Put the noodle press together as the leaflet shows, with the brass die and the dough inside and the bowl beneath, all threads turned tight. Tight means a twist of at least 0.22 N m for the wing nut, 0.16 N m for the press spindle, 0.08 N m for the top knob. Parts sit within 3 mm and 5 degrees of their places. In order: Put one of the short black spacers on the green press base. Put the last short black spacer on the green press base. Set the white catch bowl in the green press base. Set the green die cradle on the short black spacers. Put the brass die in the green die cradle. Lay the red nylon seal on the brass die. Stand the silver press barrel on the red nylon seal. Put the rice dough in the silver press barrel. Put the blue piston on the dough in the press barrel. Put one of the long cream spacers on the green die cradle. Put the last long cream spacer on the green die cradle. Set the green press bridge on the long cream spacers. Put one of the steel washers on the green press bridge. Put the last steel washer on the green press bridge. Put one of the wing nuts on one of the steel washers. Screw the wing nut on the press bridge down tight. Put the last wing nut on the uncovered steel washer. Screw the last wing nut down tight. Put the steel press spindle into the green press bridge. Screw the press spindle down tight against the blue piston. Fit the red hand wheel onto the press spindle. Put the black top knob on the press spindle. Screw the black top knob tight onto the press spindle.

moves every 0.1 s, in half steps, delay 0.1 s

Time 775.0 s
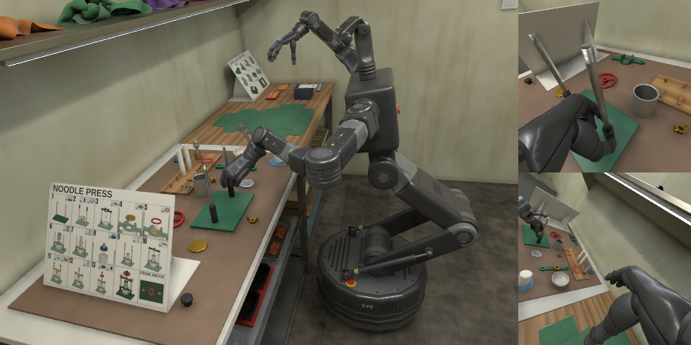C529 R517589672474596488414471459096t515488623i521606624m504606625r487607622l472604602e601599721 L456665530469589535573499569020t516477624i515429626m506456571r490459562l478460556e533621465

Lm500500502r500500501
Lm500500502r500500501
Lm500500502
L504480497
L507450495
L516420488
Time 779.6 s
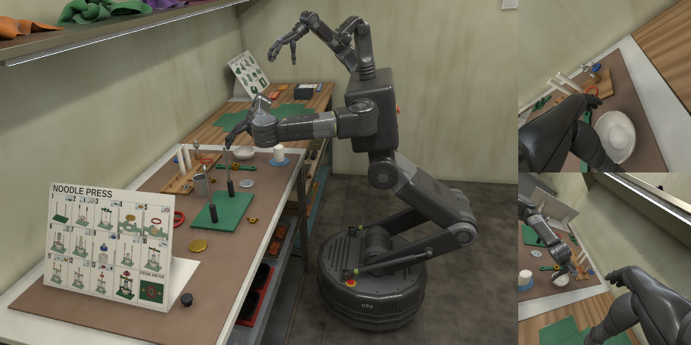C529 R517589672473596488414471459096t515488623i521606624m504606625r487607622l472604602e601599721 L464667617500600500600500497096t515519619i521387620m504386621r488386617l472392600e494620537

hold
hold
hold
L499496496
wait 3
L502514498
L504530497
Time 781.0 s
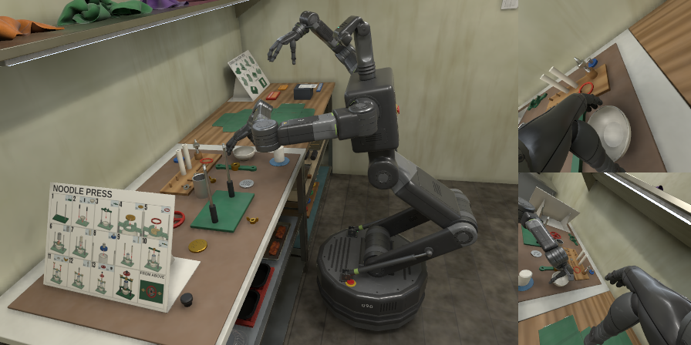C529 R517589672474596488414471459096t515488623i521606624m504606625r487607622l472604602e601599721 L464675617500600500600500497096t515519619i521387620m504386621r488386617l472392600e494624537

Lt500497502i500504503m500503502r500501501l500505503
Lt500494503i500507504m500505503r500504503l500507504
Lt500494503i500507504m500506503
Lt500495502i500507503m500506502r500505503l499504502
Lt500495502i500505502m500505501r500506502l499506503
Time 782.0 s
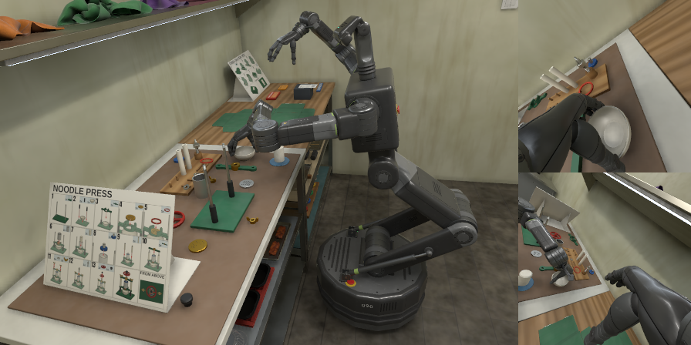C529 R517589672474596488414471459096t515488623i521606624m504606625r487607622l472604602e601599721 L464675617500600500600500497096t515513623i521396625m504400625r488399621l473411609e494624537

Lm500505500r500505500l500505500
Lt500496501i500503501m500500501l500489497
Lt500491503i500506502
Lt500486503i500507502m500501500
Lt500488503i500507502m500503500l500497499
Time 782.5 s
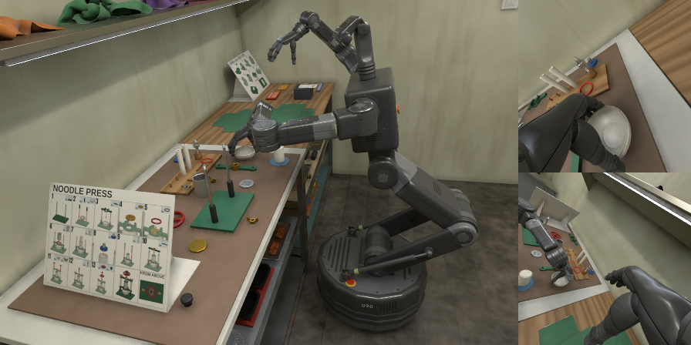C529 R517589672474596488414471459096t515488623i521606624m504606625r487607622l472604602e601599721 L464675617500600500600500497096t515511623i521397625m504401626r488404621l473406607e494624537

Lt500488503i500509502m500506500r500502500l500501501
Lm500506500l500501501
hold
Li500507501
hold
L497488494
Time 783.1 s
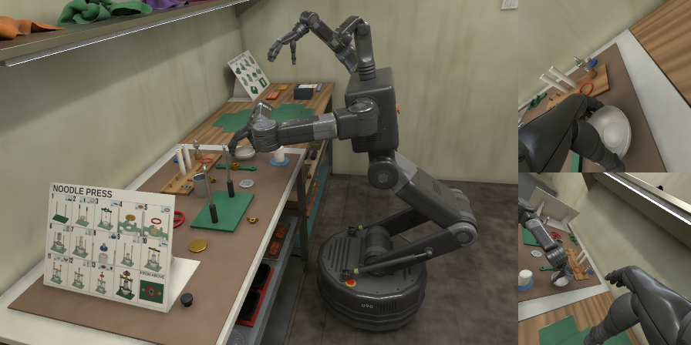C529 R517589672474596488414471459096t515488623i521606624m504606625r487607622l472604602e601599721 L464675617500600500600500497095t515511623i521400626m504403626r488406621l473406607e494624537

L492472489
L476454475
L453444452e499468460
L436440434e501464447
L431442423500496500500e504470443
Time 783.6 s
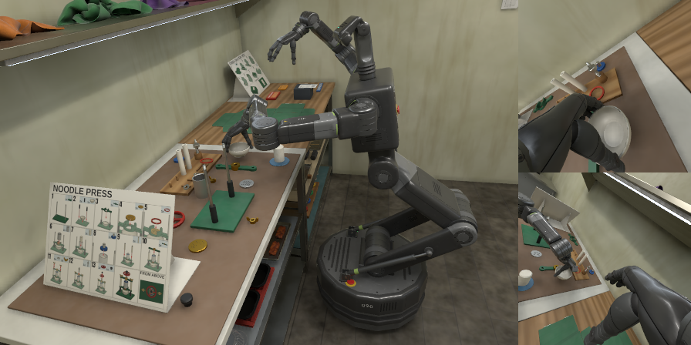C529 R517589672473596488414471459096t515488623i521606624m504606625r487607622l472604602e601599721 L457666610500600500600500498094t515511624i521400625m504402625r488406621l473406608e494620532

L430446419500494500500e507476445
L432450414500492500500e507478451
L435452412500492500500e509480450
L441454409500492500500e511482450
L446458404500492502500e511486450
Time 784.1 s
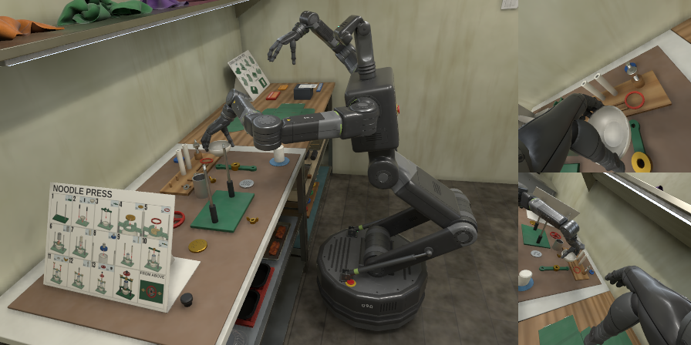C529 R517589672474596488414471459096t515488623i521606624m504606625r487607622l472604602e602599721 L439653589500600500600500503094t515511624i521400625m504402625r488406621l473406608e495613518

L450460400500492502500e515488447
L457464395500492500500e517490447
L465468392500494500500e521492445
L472476387500494500500e524496442
L480480386500492500500e528498440
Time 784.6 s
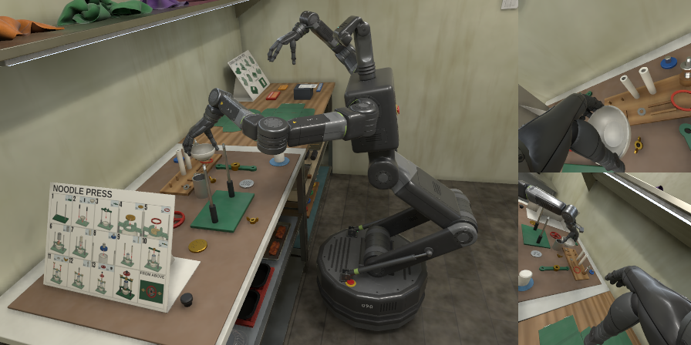C529 R517589672473596488414471459096t515488623i521606624m504606625r487607622l472604602e601599721 L427644562500600500600500509094t515511624i521400625m504402625r488406621l473406608e500610504

L492488384500492500500e533502435
L504498384500492500500e537508432
L519506386500492502500e546510427
L535522390498492500500
L551534404500494500500
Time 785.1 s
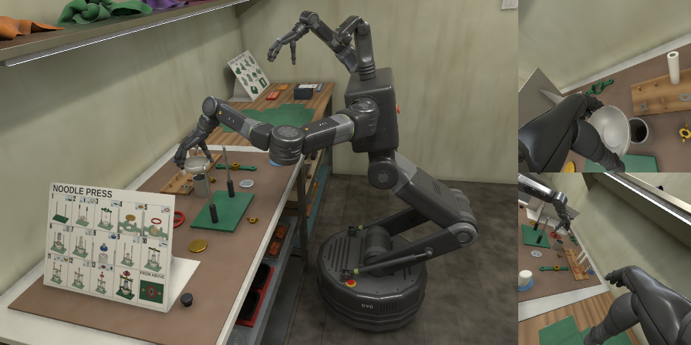C529 R517589672474596488414471459096t515488623i521606624m504606625r487607622l472604602e601599721 L428644533500600500599500517094t515511624i521400625m504402625r488406621l473406608e509611487

L565548418500494500500
L572558434500492500500t501489503i499505501
L574568448500492498500
L566574463500494498500
L546570480
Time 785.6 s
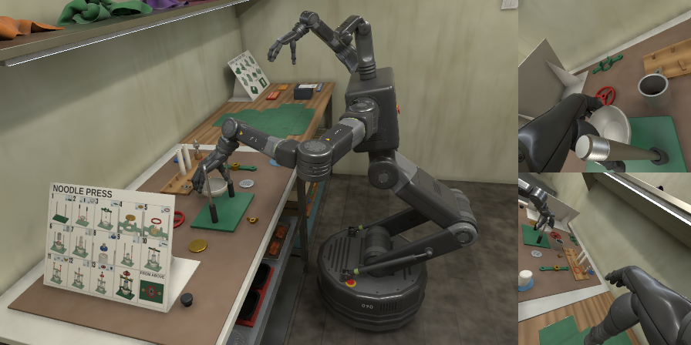C529 R517589672474596488414471459096t515488623i521606624m504606625r487607622l472604602e602599721 L445659514500600500597500523095t516511624i520400625m504402626r488406621l473406608e527617468

L525552492
L512524498t499488503i500505501
hold
hold
hold
hold
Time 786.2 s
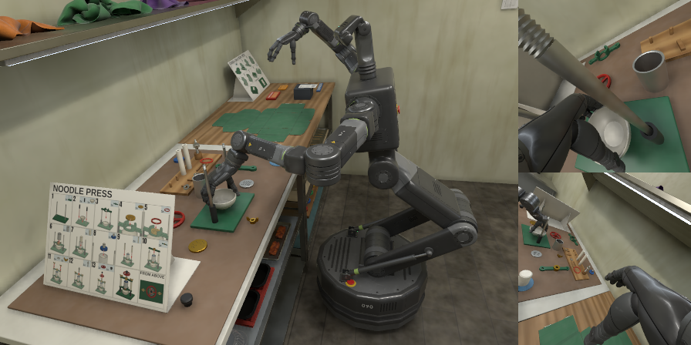C529 R517589672474596488414471459096t515488623i521606624m504606625r487607622l472604602e602599721 L450668512500600500597500523095t516510624i520400625m504402625r488406621l473406608e533618465

Lt498489502
hold
L500498502
Li501505501r500502500
hold
L502496500
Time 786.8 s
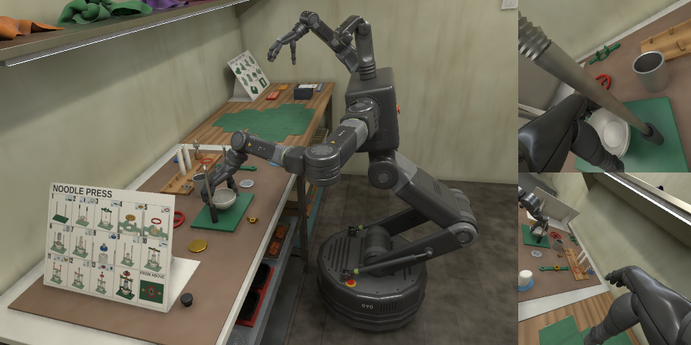C529 R517589672474596488414471459096t515488623i521606624m504606625r487607622l472604602e602599721 L449668513500600500597500523093t514510623i521400625m504402625r488406621l473406608e532619465

Lt501490503
L502498500
L502504500
L502508502
L502510502502500500500
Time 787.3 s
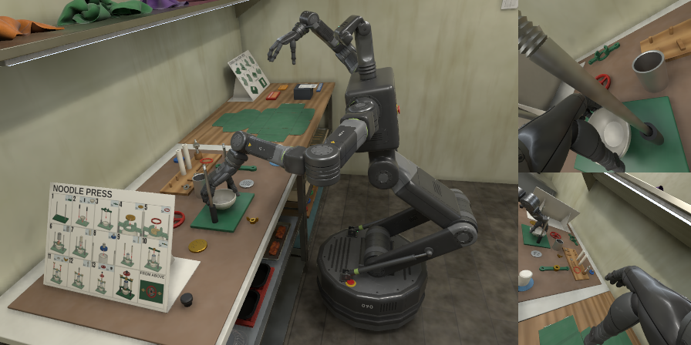C529 R517589672474596488414471459096t515488623i521606624m504606625r487607622l472604602e602599721 L449669513500600500597500523094t515511623i521401625m504402625r488407621l473406608e532619465

L500510502
L502510500
L502504500
hold
hold
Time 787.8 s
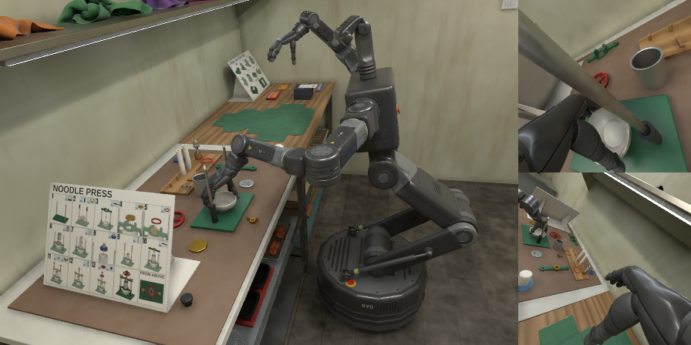C529 R517589672474596488414471459096t515488623i521606624m504606625r487607622l472604602e602599721 L449671513500600501597500523094t516511623i521400625m504402625r488407621l473406608e532619465

Lt500495502i500502501m500503501r500501500
Lt500501500i500501500m500501500r500501500
Li500499500m500499500r500499500
Lt500501500i500499500m500498500r500498500l500498499
Lt500501500i500498500m500497500r500497500l500497499
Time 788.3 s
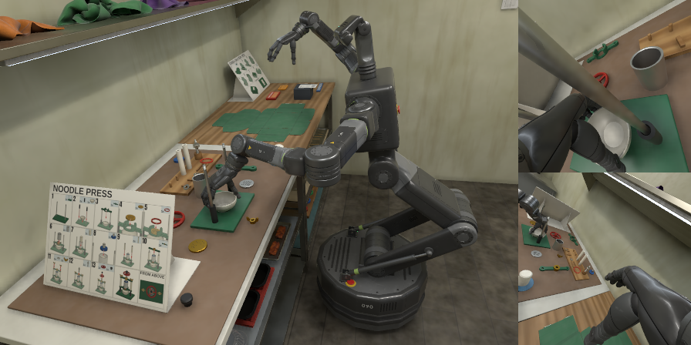C529 R517589672474596488414471459096t515488623i521606624m504606625r487607622l472604602e602599721 L449671513500600501597499523096t516513623i521399625m504402626r488406621l473406607e532619465

Lt500502499i500498500m500497500r500496500l500496498
Lt500506496i500491496m500489497r500488500l500492496
Lt499505497i500493497m500490498r500485498l499488493
Lt498502499m500493498
Lt500499501i500496498
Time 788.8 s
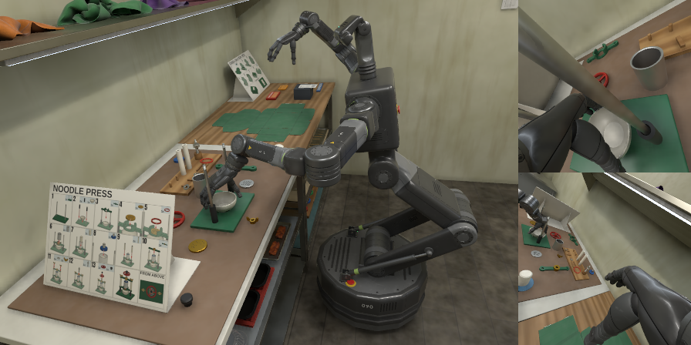C529 R517589672474596488414471459096t515488623i521606624m504606625r487607622l472604602e602599721 L449671513500600501597499523096t515518620i521394624m504390624r488392620l472395602e532619465

hold
Lt500498501
Lt499499500
Lt500500499
hold
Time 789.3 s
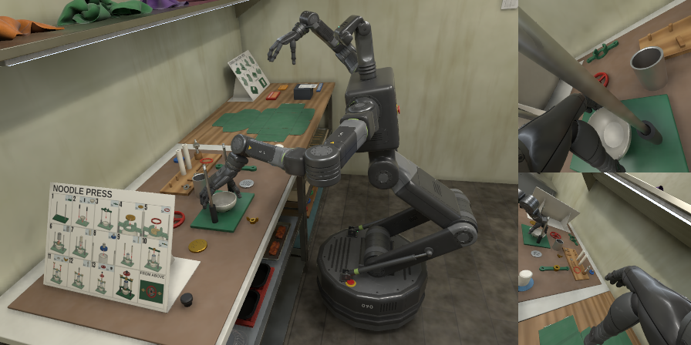C529 R517589672474596488414471459096t515488623i521606624m504606625r487607622l472604602e602599721 L449671513500600501597499523096t515516621i521394624m504390623r488389619l472392600e532619465

Lt500501500
hold
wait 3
L502466502
L502434502
L501408506
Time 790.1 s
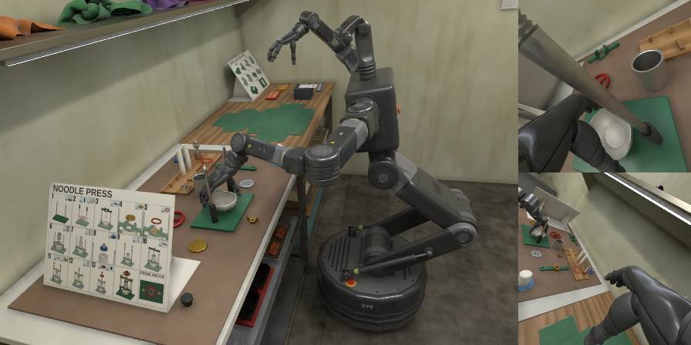C529 R517589672474596488413471459096t515488623i521606624m504606625r487607622l472604602e602599721 L449667513500600501597500523096t515517621i521394624m504390623r488389619l472392600e532619465

L503398510e487476508
L504394514
L504392514
L504394512
L501392510
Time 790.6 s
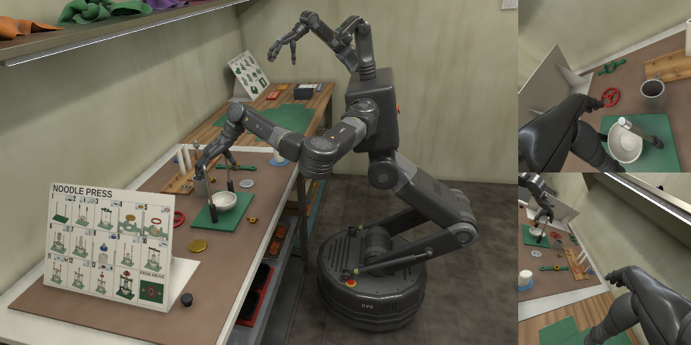C529 R517589672474596488414471459096t515488623i521606624m504606625r487607622l472604602e601599721 L450641516500600501597500523096t515517621i521394624m504390623r488389619l472392600e529614467

L503394506
L503394504e477466521
L504392497e477458523
L503392492
L502394486
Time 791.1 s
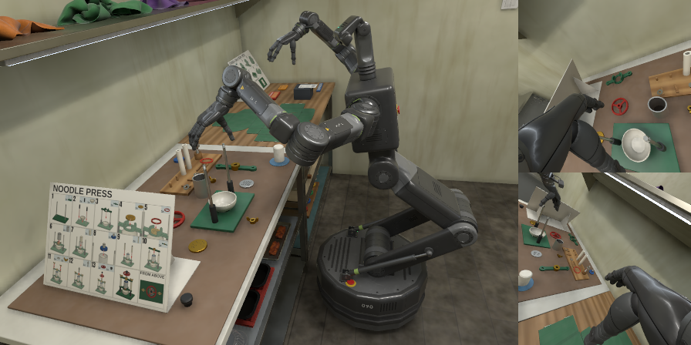C529 R517589672474596488413471459096t515488623i521606624m504606625r487607622l472604602e601599721 L450614516500600501597499523096t515517621i521394624m504390623r488389619l472392600e523606473

L500398484
L500412486
L501432490
L501460494
hold
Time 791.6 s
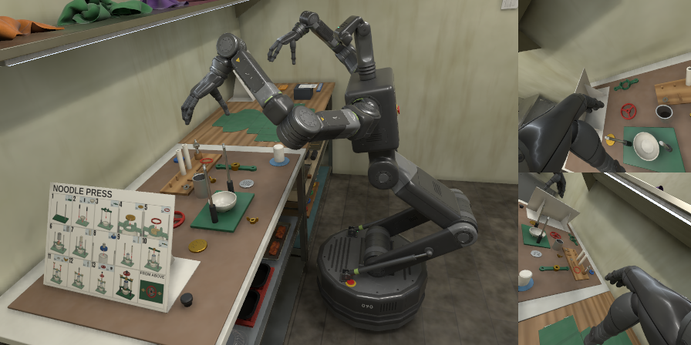C529 R517589672474596488414471459096t515488623i521606624m504606625r487607622l472604602e601599721 L449592513501600501597499523096t515517621i521394624m504390623r488389619l472392600e518596480

hold
L502498500
hold
B499501498
B496505493
B492510485
B488516477
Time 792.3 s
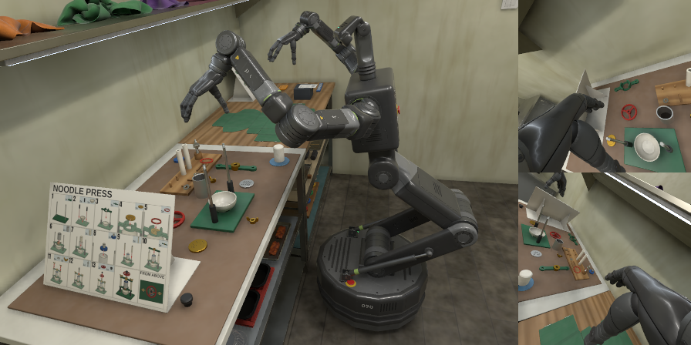C529 R518589672474596488413471460096t515488623i521606624m504606625r487607622l472604602e603599720 L449591514500600500597499522096t515517621i521394624m504390623r488389619l472392600e517595480

B485522469
B481527461
B478532454
B475536448
B472541441
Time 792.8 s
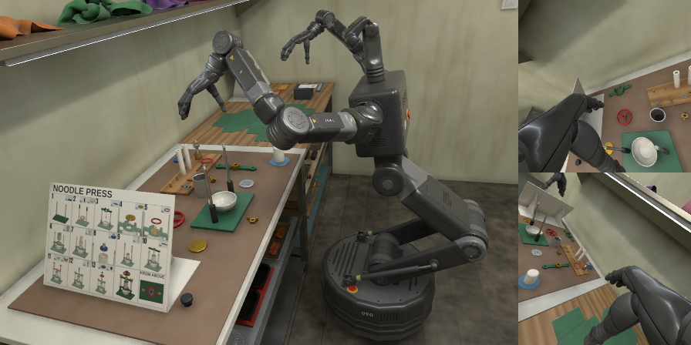C529 R534589668472596491409471471096t515488623i521606624m504606625r487607622l472604602e624599705 L446591519500600501599500510096t515517621i521394624m504390623r488389619l472392600e510595477

B469545435
B467549430
B466552426
B464556421
B463558419
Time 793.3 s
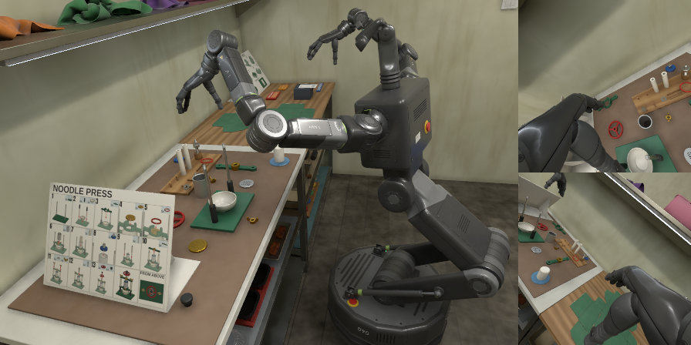C529 R564589654471596498405471494096t515488623i521606624m504606625r487607622l472604602e660599668 L442591531500600500599500486096t515517621i521394624m504390623r488389619l472392600e494595475

B461559417
B461559416
B461560415
B461561414
B462559417
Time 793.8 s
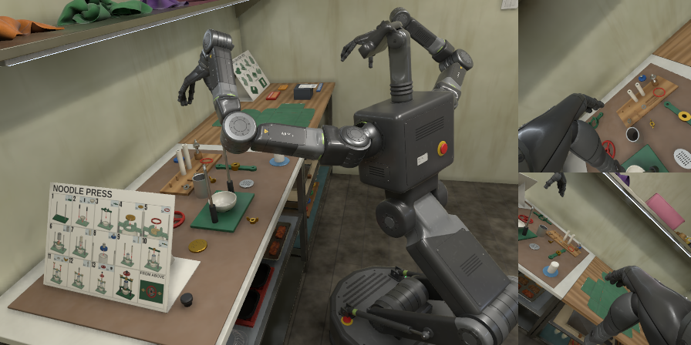C529 R595589626471596507407471523096t515488623i521606624m504606625r487607622l472604602e691599611 L442591546501600500590500456096t515517621i521394624m504390623r488389619l472392600e473595478

B463558418
B464557420
B465554424
B466550428
B468547432
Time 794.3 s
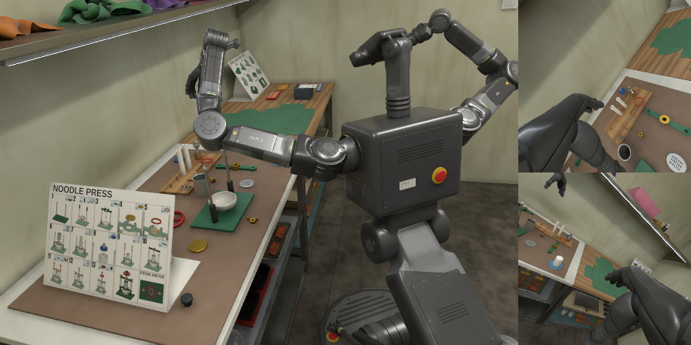C529 R615589592475596515418471550096t515488623i521606624m504606625r487607622l472604602e702599549 L445591561501600500573500432096t515517621i521394624m504390623r488389619l472392600e455595486

B470544437
B473540443
B476535449
B479530457
B482524465
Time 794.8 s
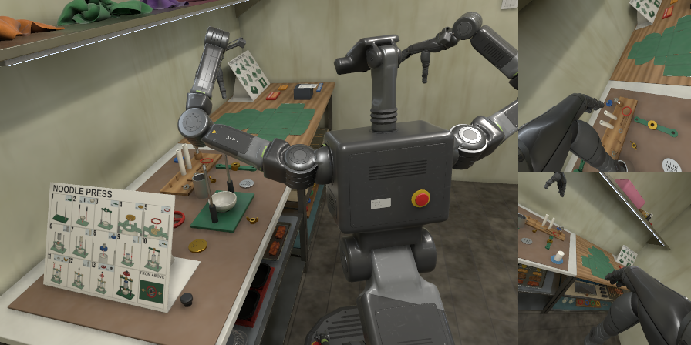C529 R623589563479596521432471567096t515488623i521606624m504606625r487607622l472604602e699599501 L450591571501600500556500417096t515517621i521394624m504390623r488389619l472392600e444595496

B486519471
B490514479
B494509488
hold
hold
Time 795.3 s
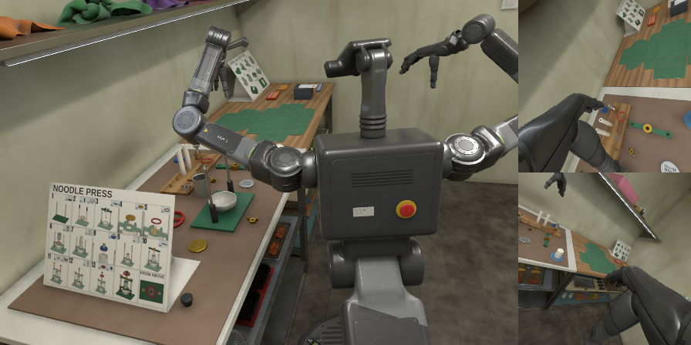C529 R624589550481596523438471573096t515488623i521606624m504606625r487607622l472604602e694599481 L453591575501600500547500412096t515517621i521394624m504390623r488389619l472392600e440595501

hold
hold
hold
hold
hold
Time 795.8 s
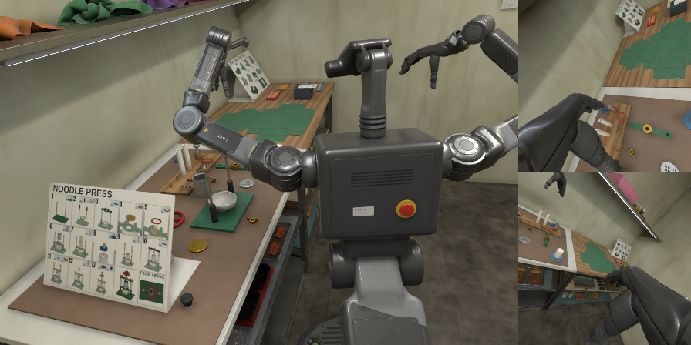C529 R625589550481596522438471573096t515488623i521606624m504606625r487607622l472604602e694599481 L454591575501600500547499412096t515517621i521394624m504390623r488389619l472392600e440595501

Lt500498501i501497499m500501501r500511502l500502501
Lt500497501i502499499m501502501r500538498l502522508
Lt500496502i502501501m502503502r501564473l506557497
Li502502501m502503502r502556449l507564469
Lm501502501r502530454l505542456
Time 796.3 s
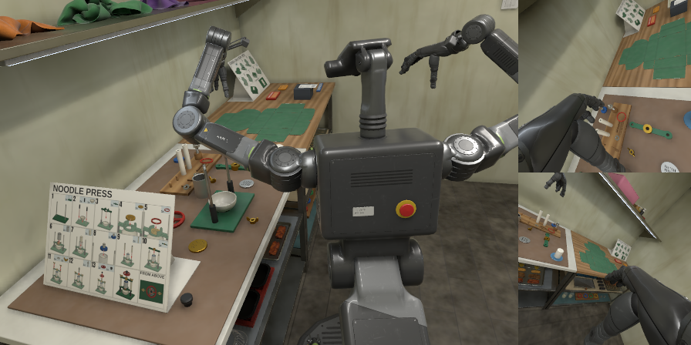C529 R625589550481596522438471573096t515488623i521606624m504606625r487607622l472604602e694599482 L453591575501600500547499412096t515514622i523393624m505391624r488431615l474420607e440595501

Lr501506477l501513466
Ll500500485
Lt500499500m500501500r500499496
L483502510i500503501l501499497
L458510530t500493502i500505501m500505500r500500497
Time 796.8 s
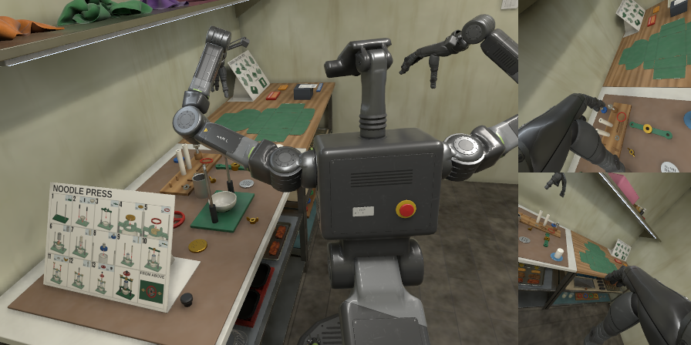C529 R625589550481596522438471573096t515488623i521606624m504606625r487607622l472604602e694599481 L453591575501600500547499412096t515512623i524394624m506394625r490460569l478461561e440595501

L429518544t500496501i500502501m500503500
L407522545t500495501i500501500m500501500r500500499
L391522533500492500500t501500500m500501500
L385518516502480502500t500501500
L386512495502468502500
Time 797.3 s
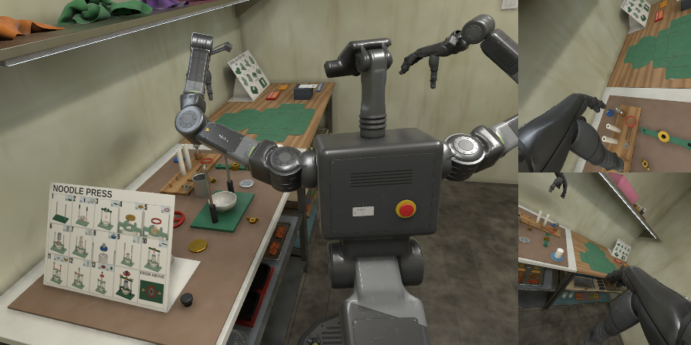C529 R625589551481596522438471573096t515488623i521606624m504606625r487607622l472604602e694599481 L435596585501600499549498413094t515506624i524398625m506397625r490460566l479461559e441596503

L388508475502462502500e492496485
L391502454500460502500e487492478
L397498439500460502500
L408494430502462502500
L410496421500460502500
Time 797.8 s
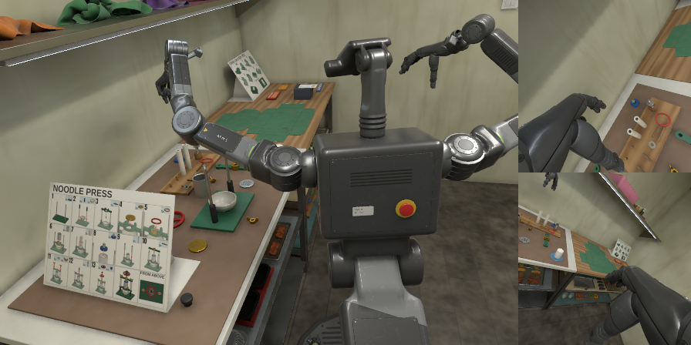C529 R624589550481596523438471573096t515488623i521606624m504606625r487607622l472604602e694599481 L406598578501600500574499432095t515508624i524398625m506398625r490460566l479461559e439595499

L416494417500460500500
L420494414500460500500
L423494412500462502500
L425496409500462502500
L429500407500462500500
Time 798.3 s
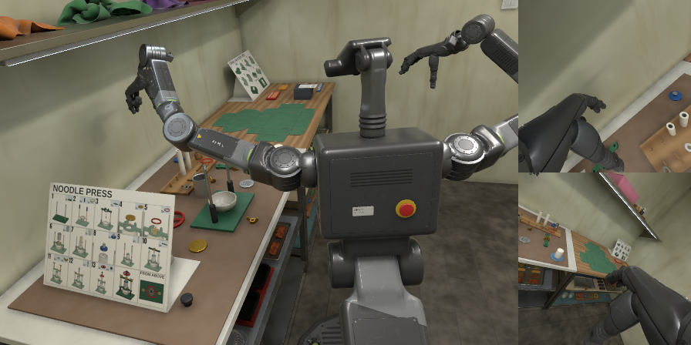C529 R624589550481596522438471573096t515488623i521606624m504606625r487607622l472604602e694599481 L384598557501600501593500462095t515508624i524398625m506398625r490460566l479461559e434597491

L430502405498460500500
L432504404498460500500
L437510406498462502500
L439520405500462502500
L441530407500460502500
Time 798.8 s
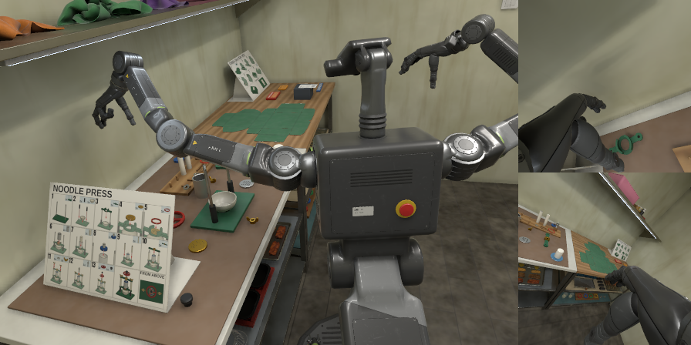C529 R624589550481596522438471573096t515488623i521606624m504606625r487607622l472604602e694599481 L365600532501600501600499496095t515508624i524398625m506398625r490460566l479461559e430598483

L448550416500460500500
L460574429498460500500
L475594449498462500500
L488604471500462500500
L498610486500462500500
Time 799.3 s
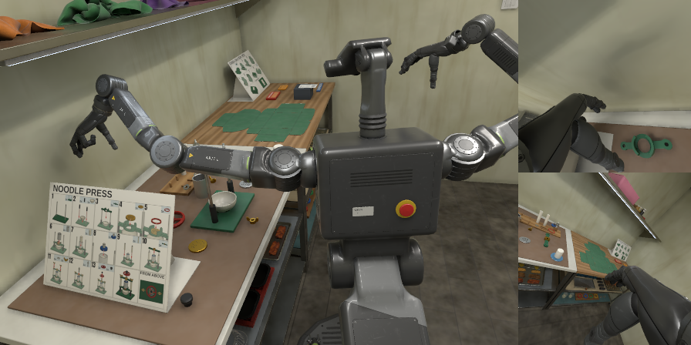C529 R624589550481596522438471573096t515488623i521606624m504606625r487607622l472604602e694599481 L353616513500600500595500531095t515508624i524398625m506398625r490460566l479461559e426607474

L503612495500462500500
L506612499500462500500
L506612501500462500500
L506614501500464500500
L505612503502468500500
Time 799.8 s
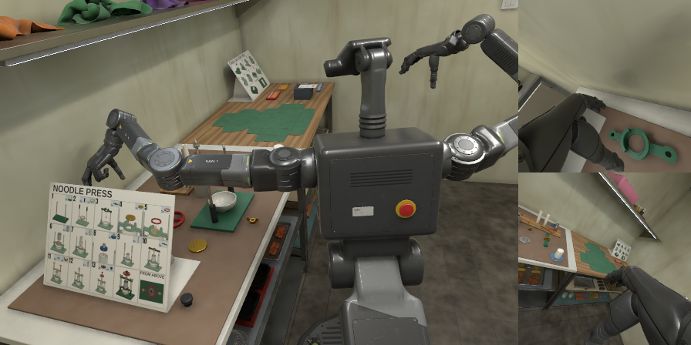C529 R624589550481596522438471573096t515488623i521606624m504606625r487607622l472604602e694599481 L353646511499600500579501562095t515508624i524398625m506398625r490460566l479461559e425614469

L505602503502478500500
L504584501
L504554499
L502520498
hold
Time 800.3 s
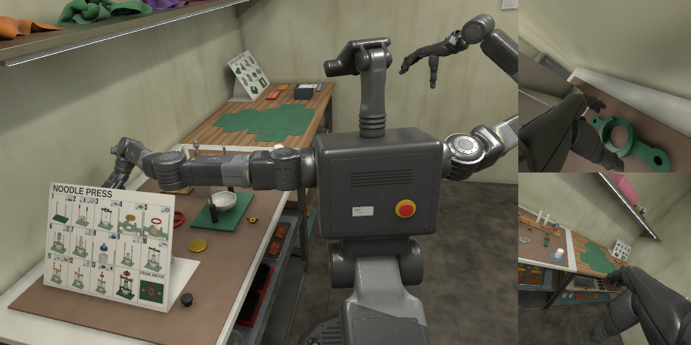C529 R624589550481596522438471573096t515488623i521606624m504606625r487607622l472604602e694599481 L354671511499600500568500574095t515508624i524398625m506398625r490460566l479461559e426617472

L502496500
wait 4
L504496501
hold
hold
L502500498
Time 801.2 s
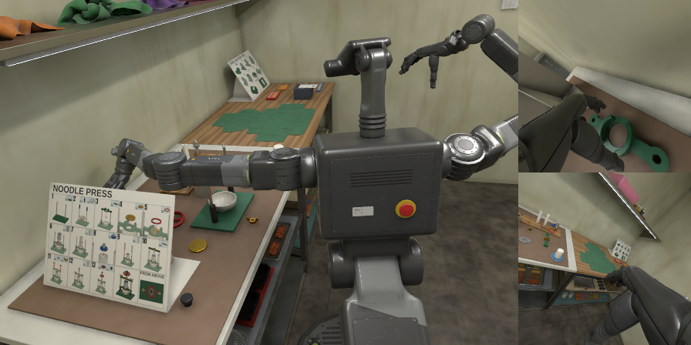C529 R624589550481596522438471573096t515488623i521606624m504606625r487607622l472604602e694599481 L354671512500600500568500573095t515508624i524398625m506398625r490460566l479461559e426617472

L500510500
L500522502
L502528502
L502526500
L502514500
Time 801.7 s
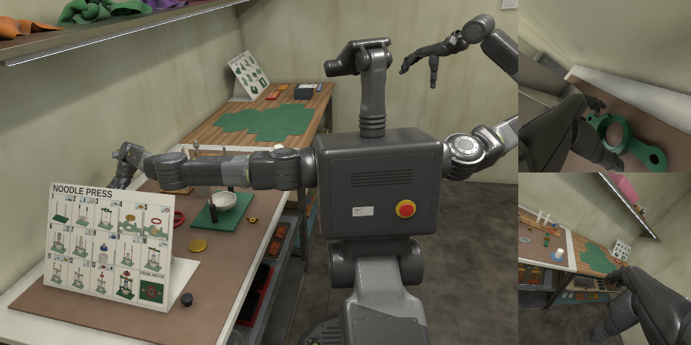C529 R624589550481596522438471573096t515488623i521606624m504606625r487607622l472604602e694599481 L354675512500600500568500573095t515508624i524398625m506398625r490460566l479461559e426618473

hold
hold
Lt500497500i500503500m500503500
Lt500495500i500505500m500505500
Lt500495500i500505500m500505500
Lt500496500i500505500m500505500
